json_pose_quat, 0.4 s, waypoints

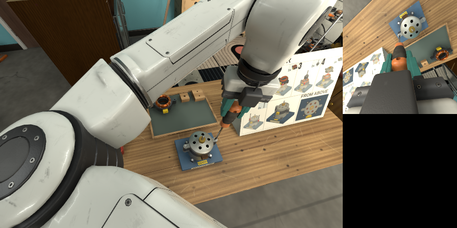R 701 -20 263, 2 -1 -100, 35 94 0, 31. Base. Head -12 56. Camera 512 181 579, 55 -11 -83, -20 -98 0
{"arm": {"position": [0.701, -0.020, 0.263], "rotation": [0.009, 0.179, 0.984, -0.001], "gripper": 0.031}, "base": [0.000, 0.000, 0.000], "head": [-0.204, 0.973]}

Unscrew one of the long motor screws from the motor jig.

{"arm": {"position": [0.701, -0.018, 0.261], "rotation": [0.008, -0.264, 0.964, 0.002], "gripper": 0.000}, "head": [-0.203, 0.973]}
